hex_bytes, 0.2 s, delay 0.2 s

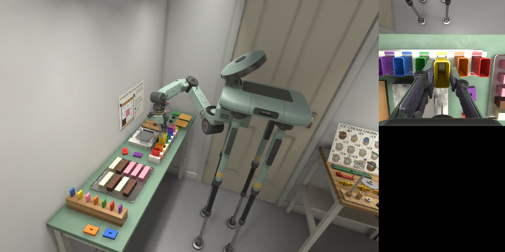R -55 801 1153, 20 98 -5, -27 1 -96, 25. Base. Camera 947, 8 53 85, 99 -14 0

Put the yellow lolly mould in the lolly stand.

800800800800800800D2B800800800
